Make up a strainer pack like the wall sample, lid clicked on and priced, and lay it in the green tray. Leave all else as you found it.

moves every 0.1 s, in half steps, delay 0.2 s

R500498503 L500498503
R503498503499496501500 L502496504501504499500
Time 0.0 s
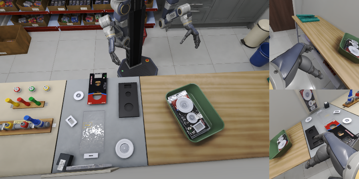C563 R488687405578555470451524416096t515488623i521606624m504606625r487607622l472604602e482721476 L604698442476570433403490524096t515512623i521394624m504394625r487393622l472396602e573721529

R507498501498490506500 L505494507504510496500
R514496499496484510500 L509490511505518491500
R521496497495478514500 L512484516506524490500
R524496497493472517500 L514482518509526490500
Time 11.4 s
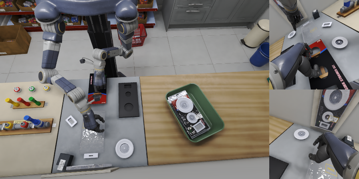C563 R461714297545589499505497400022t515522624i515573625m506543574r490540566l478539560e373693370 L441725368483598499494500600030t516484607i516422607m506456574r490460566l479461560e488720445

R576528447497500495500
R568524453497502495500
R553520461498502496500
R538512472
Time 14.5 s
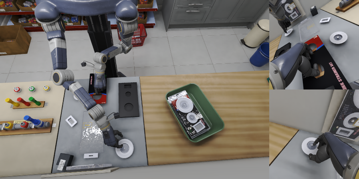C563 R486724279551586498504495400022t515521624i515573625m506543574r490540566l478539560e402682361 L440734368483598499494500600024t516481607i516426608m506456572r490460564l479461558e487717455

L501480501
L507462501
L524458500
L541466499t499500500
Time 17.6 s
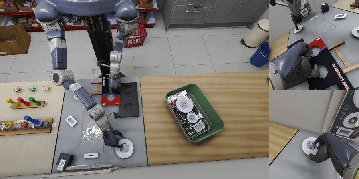C563 R486724279550586498504495400022t515521624i515573625m506543574r490540566l478539560e402682361 L464729367481598498492500600030t516484607i516422608m506456574r490460566l479461560e479712465

L501510501
hold
hold
Lt500497500i500504500
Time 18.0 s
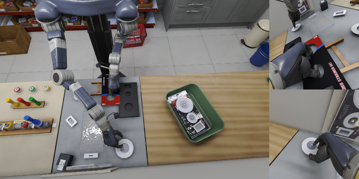C563 R486724279551586498504495400022t515521624i515573625m506543574r490540566l478539560e402682361 L463734367481598498492500600030t516484607i516422608m506456574r490460566l479461560e478710467

Lt500498500i500502500l500500499
Lt500497499i500502499m500500497r500500497l500500498
Li500501500m500500501r499500500l501500500
Lt500498500i500503500m500500499r500500499l501500499
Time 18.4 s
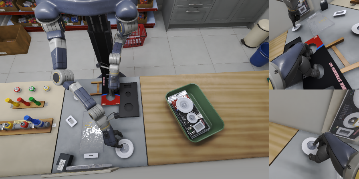C563 R486724279550586498504495400022t515521624i515573625m506543574r490540566l478539560e402682361 L463734367481598498492500600026t516482607i516425607m506456573r490460565l478461559e478710467

Li500501500m500500502r500500502l500500501
Li500502500m500500499r501500500
Lt500498500m500500498r500500498l500500499
Lm500500497r500500497l501500497
Lm500500497r500500497
Li500502499m500500497r500499498l500499498
L499498501
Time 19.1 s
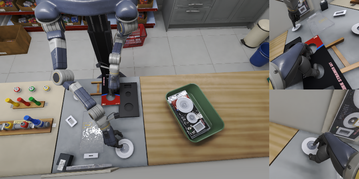C563 R486724279551586498504495400022t515521624i515573625m506543574r490540566l478539560e402682361 L463734367481598498492500600024t516480607i516426608m506456572r490460564l479461558e478710467

L500482503i500502500
L504466501m500500501
L517466499i500501500r500500501l500500501
L532474497500502500500t501499499m500500502
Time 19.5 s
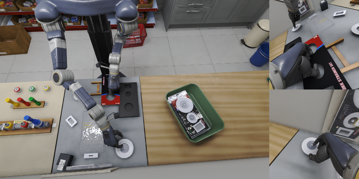C563 R486724279550586498504495400022t515521624i515573625m506543574r490540566l478539560e402682361 L463733367481598498492500600024t516480607i516427607m506456569r490459562l478460556e478710467

L548486497m500500502r500500502
L556496497500502497500l501501501
L556500497500502497500
L552502496500502497500m500500501
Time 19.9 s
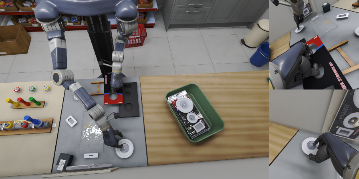C563 R486724279550586498504495400022t515521624i515573625m506543574r490540566l478539560e402682361 L470727366481598498492500600024t517480606i516426608m506456571r490459563l478460557e479713462

L540502498l500500501
L524500500t499500500r500500501
L510500501
hold
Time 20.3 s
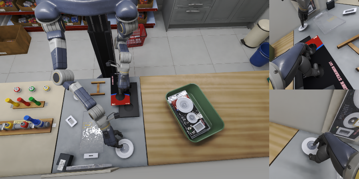C563 R486724279550586498504495400022t515521624i515573625m506543574r490540566l478539560e402682361 L481728365483599499494500600024t517480606i516426608m506456572r490459564l479461558e478714459

hold
hold
hold
hold
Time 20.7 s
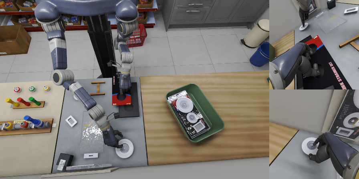C563 R486724279550586498504495400022t515521624i515573625m506543574r490540566l478539560e402682361 L482728365483599499494500600024t516480606i516426608m506456572r490459565l479461558e478714458

L500498503500502500500
Lm500500501
hold
L499500501
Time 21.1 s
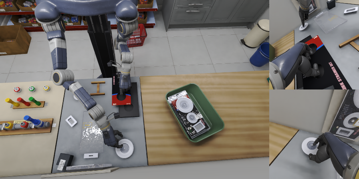C563 R486724279550586498504495400022t515521624i515573625m506543574r490540566l478539560e402682361 L482728365483599499494500600024t516480606i516426608m506456572r490459565l479461558e478714458

L501500499
L512504484
L526506467499500499500
L538510451
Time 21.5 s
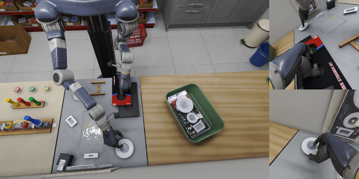C563 R486724279550586498504495400022t515521624i515573625m506543574r490540566l478539560e402682361 L482728365483599499495500600024t516480606i516426608m506456573r490459565l479461558e478715458

L545512444497500500500
L540510449
L532508461
L520514475499500499500
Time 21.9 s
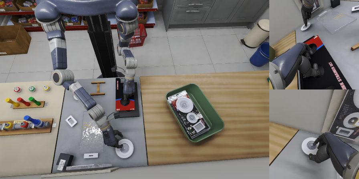C563 R486724279550586498504495400022t515521624i515573625m506543574r490540566l478539560e402682361 L490730354483599498495501600024t516480606i516426608m506456573r490459565l479461558e485719447

L511520488
L503520497
L499512501
L497506503
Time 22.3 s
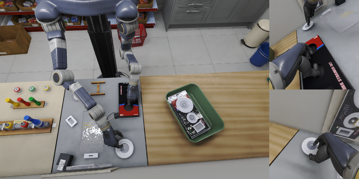C563 R486724279550586498504495400022t515521624i515573625m506543574r490540566l478539560e401682361 L495733348484599498495502600024t516480606i516426608m506456573r490459565l479461558e488720441

hold
Li500501500
Lt500501500i500499500
Lt499502500i500498500
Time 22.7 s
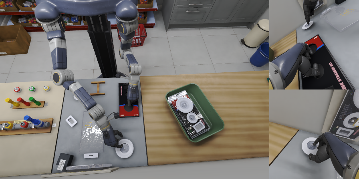C563 R486724279550586498504495400022t515521624i515573625m506543574r490540566l478539560e402682361 L495735348484599497495502600024t516480606i516426607m506456573r490459565l479461558e488720442

Lt499504500i500496500
L499500501t499504501i499496500
Lt499505501
Lt500504501
Lt500504501
hold
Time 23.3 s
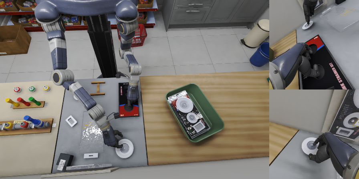C563 R486724279550586498504495400022t515521624i515573625m506543574r490540566l478539560e402682361 L495735348484599497495502600029t515483607i516422607m506456573r490459565l479461558e488720442

Lt500503500
Lt500501500
Lt500499499m500500501r500500501l500500501
Lt501498499
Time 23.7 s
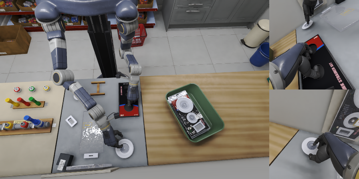C563 R486724279550586498504495400022t515521624i515573625m506543574r490540566l478539560e402682361 L495735348484599498495502600032t515487608i516422607m506456573r490459565l479461558e488720442

hold
Lr500501501
hold
L497498500
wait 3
R506512502
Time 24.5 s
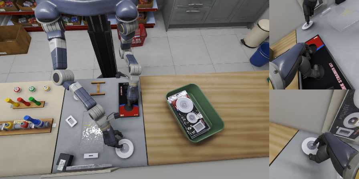C563 R486724279550586498504495400022t515521624i515573625m506543574r490540566l478539560e402682361 L495735348484599497495502600030t516484607i516422607m506456574r491460566l479461559e488720442

R512526505499498501500
R512530505
R510528504
R507524504
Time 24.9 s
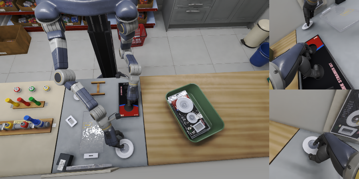C563 R488727279550587498505495400022t515521624i515573625m506543574r490540566l478539560e403682362 L495735348484599497495502600030t516484607i516422607m506456574r491460566l479461559e488720442

R503518503
R500510503
hold
hold
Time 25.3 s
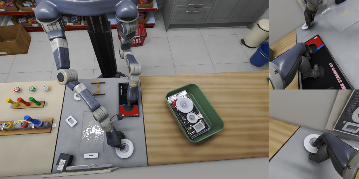C563 R489733280550587498505495400022t515521624i515573625m506543574r490540566l478539560e407683363 L495735348484599497495502600030t516484607i516422607m506456574r491460566l479461559e488720442

Rt500504500i500496500
Rt500505500i500495500
Ri500495500
Rt500504500i500495500
Rt500503500i500495500
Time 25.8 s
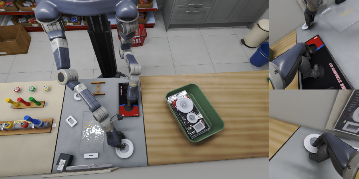C563 R489733280550587498505494400020t515523624i515571625m506543574r490540566l478539560e407683363 L495735348484599497495502600030t516484607i516422607m506456574r491460566l479461559e488720442

Rt500503500i500495500
Rt500504500i500495500
Rt500502500i500497499
Rt501506499i501493498m500500497r500500498l501500498
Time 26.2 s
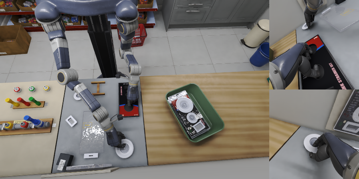C563 R489733280550587498505494400012t515527624i515566626m506543574r490540566l478539560e407683363 L495735348484599497495502600030t516484607i516422607m506456574r491460566l479461559e488720442

Rt501507498r500500497
Rm500500497l501500497
Rt500505499i500495499m500500497r500500497
Rm500500497l500500498
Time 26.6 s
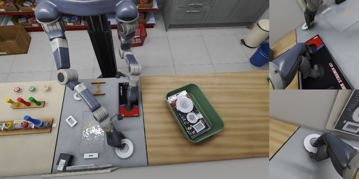C563 R489733280550587498505494400011t515528624i515564625m506544572r490540564l479539558e407683363 L495735348484599497495502600030t516484607i516422607m506456574r491460566l479461559e488720442

Rm500500497r500501498l500501498
hold
hold
hold
R497498503
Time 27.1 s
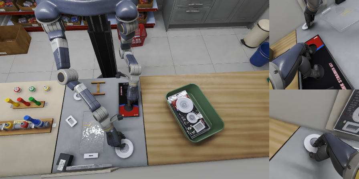C563 R489733280550587498505494400011t515527624i515564626m507544568r490541561l479540555e407683363 L495735348484599497495502600030t516484607i516422607m506456574r491460566l479461559e488720442

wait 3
R497478503e491492492
R498460509500502500500e482490490
R500456524
R503462542500504500500
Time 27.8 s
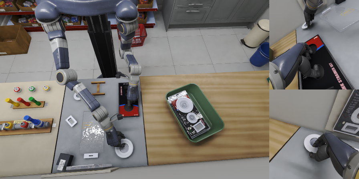C563 R489730280550587497505494400011t515528624i515564626m507544568r490541561l479540555e406682363 L495735348484599497495502600030t516484607i516422607m506456574r491460566l479461559e488720442

R503478556503506500500
R504490568503508500500
R506498583503508500500
R507500595503510500500t500506499i501494499
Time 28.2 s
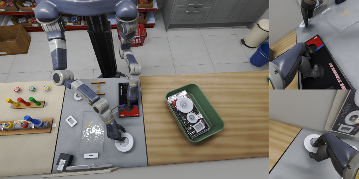C563 R490724289550587496501495400011t515528624i515564626m507544568r490541561l479540555e400685363 L495735348484599497495502600030t516484607i516422607m506456574r491460566l479461559e488720442

R507500600503510500500t500507498i501493498m500500499r499501499l500500499e489534525
R509500601503510500500t500508498i501492498m500500498r499501498e494528522
R507502600503510503500t500509498m500501498l500501498
R507502600503510503500m500501498r500501498
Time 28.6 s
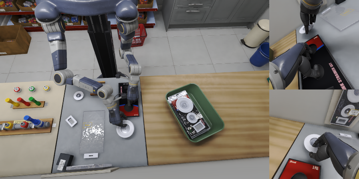C563 R492724309550586494493497400011t515528624i515564626m507544567r490541560l479540554e396693368 L495735348484599497495502600030t516484607i516422607m506456574r491460566l479461559e488720442

R509500599504510501500
R508500596503510500500m500500499e515518522
R509500586503508500500e515512516 L497498503
R511502574503504500500t503502500i502487497r500500499l500500499
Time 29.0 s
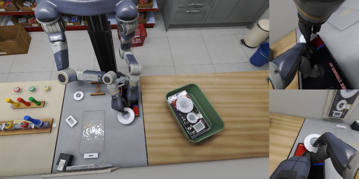C563 R493724330549587491484499401010t512531624i515566626m507545565r490542558l478541553e397700374 L495735348484599497494502600030t516484607i516423607m506456574r491460566l479461559e488720442

R506502548501504501500t501501500
R506502535t501501500i501492498
Rt500500501i500500501m499499510r500498509l501498508
R500500506t500500502i500501502r500498509
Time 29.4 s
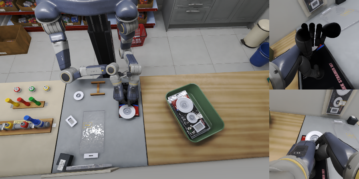C563 R495724343548587490480500402000t515536623i516557624m507544565r490542557l478541552e400702378 L495735348483599497494502600030t516484607i516422607m506456574r491460566l479461559e487720443

R500498503500500500500t500500502i500500502
Rt500502501i500497501
R499498501t500499500 Lt499501500
R486494501t500496500i500502499 L500492503
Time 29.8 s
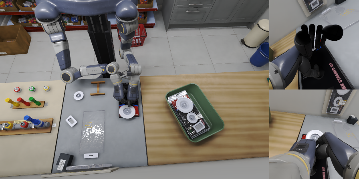C563 R495724344548587490480500402000t515538624i516557626m506543574r490540566l479539560e400703378 L495735348483599497495502600030t516484607i516422607m506457574r491460566l479461559e488720442

R470486500 L504480504
R456480498 L513476506
R448476499t500499500 L523478507
R457480497497492503500t500501500 L536476508
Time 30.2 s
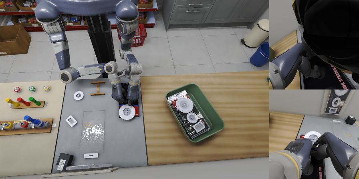C563 R492723344548587490480500402000t515535624i516557625m506544575r490540566l479539560e398703379 L496733348484599497495502600031t515485607i516422607m506456574r491460566l479461559e488720442

R473486495493484505500t500498500i499503500 L549470508
R485492492492480506500t500490500i499511500e471496493 L551470508t501500500
R493496493491478508500t500486500i499514500e475492489 L550472507
R497496492491476508500 L550472504
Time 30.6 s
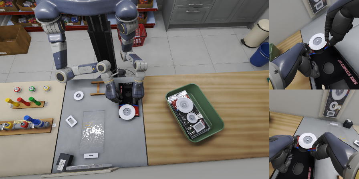C563 R483719343547588491487497401003t515534624i516560625m506544575r490540566l479539560e391705380 L505727349484599497495502600031t515485607i516422607m506456574r491460566l479461559e491721437

R498496493491476508500 L551472503
R500496494489478506500 L558470501
R500498494489478506500 L567466500
R500498494491476508500 L565468499
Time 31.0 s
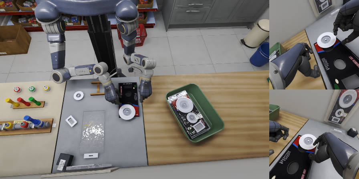C563 R482718341543590493506489401022t515521624i515572625m506544575r490540566l479539560e386704378 L516721350484599497495502600031t516485607i516422607m506456574r491460566l479461559e498721430

R500498494489474509500 L557470499
R501498490486468509500e476478482 L543476500
R501496487484460512500 L528484501
R501496487481452515500 L514492502
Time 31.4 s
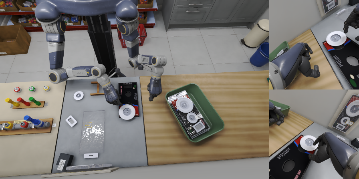C563 R483718339538592493525482405022t515521624i515573625m506544575r490540566l479539560e382702377 L530715349484599497495502600031t516485607i516422607m506456574r491460566l479461559e508719422

R502498486478448515500
R502498486478448515500e471448461 L499498501
R502496486478448515500e475436456
R502496486477446517500
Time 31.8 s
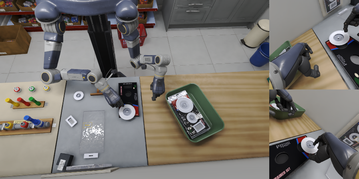C563 R483718336530595491560474424022t515521624i515573625m506544575r490540566l479539560e376695371 L533713349484599497495502600031t516485607i516422607m506456574r491460566l479461559e511718420

R503498487477446517500
R503498487478446515500
R502498489480446517500
R501496487477448517500
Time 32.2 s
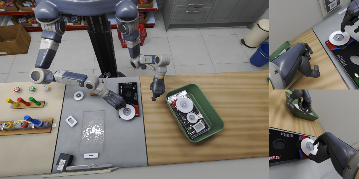C563 R484718332522597486587474459022t515521624i515573625m506544575r490540566l479539560e372680361 L533713349484599497495502600031t516485607i516422607m506456574r491460566l479461559e511718419

R502496489477446517500
R502498489478446515500
R502498489478446515500
R502498489477446517500
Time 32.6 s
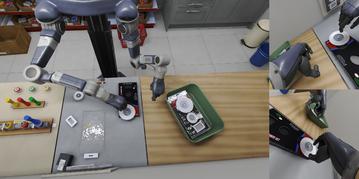C563 R484717328516596477599483500022t515521624i515573625m506544575r490540566l479539560e374667356 L533713349484599497495502600031t516485607i516422607m506456574r491460566l479461559e511718420

R502498489477446517500
R502498489478446518500
R502498489480448517500e544484493
R501498490480454514500e538480494
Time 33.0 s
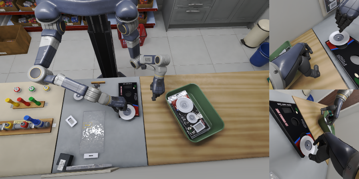C563 R485717324515593468591499541022t515521624i515573625m506544575r490540566l479539560e381666354 L533713349484599497495502600031t516485607i516422607m506456574r491460566l479461559e511718420

R498498490482460511500
R498498493486470509500
R497500497492482506500
R497500500496490504500
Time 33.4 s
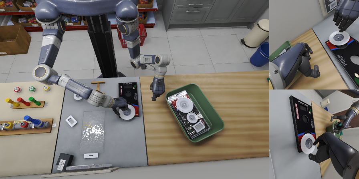C563 R485717322518590461573515567022t515521624i515573625m506544575r490540566l479539560e389662353 L533713349484599497495502600031t516485607i516422607m506456574r491460566l479461559e511718420

hold
R499498501
hold
hold
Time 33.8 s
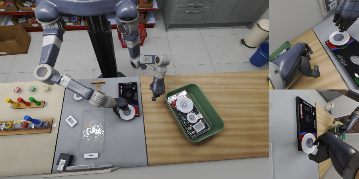C563 R485717321518590460567519571022t515521624i515573625m506544575r490540566l479539560e392662353 L533713349484599497495502600031t516485607i516422607m506456574r491460566l479461559e511718420

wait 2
R497508497505500497500
R498520493511500494500
R499526492515502492500
R499528492515502492500
R499526492514500494500
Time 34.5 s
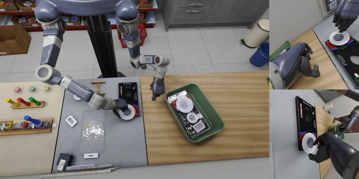C563 R485719320519591462568516572022t515521624i515573625m506544575r490540566l479539560e393664353 L533713349484599497495502600031t516485607i516422607m506456574r491460566l479461559e511718420

R500524494511500494500
R498524496507500495500
R499520499
R500510500
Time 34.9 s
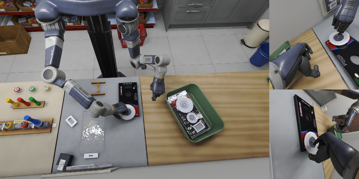C563 R486726318524593473569503572022t515521624i515573625m506544575r490540566l479539560e396669355 L533713349484599497495502600031t516485607i516422607m506456574r491460566l479461559e511718420

R499502501500500500500
hold
Rt500505500i500497500
Ri500496500
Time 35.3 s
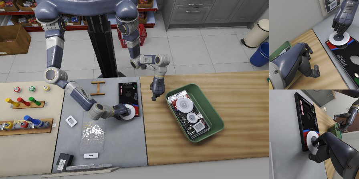C563 R486729318525593474569501573022t515521624i515573625m506544575r490540566l479539560e398671356 L533713349484599497495502600031t516485607i516422607m506456574r491460566l479461559e511718420

Rt500505500
Rt500504500i500496500
Rt500504500i500496500
Rt500504500
Rt500504500i500496500
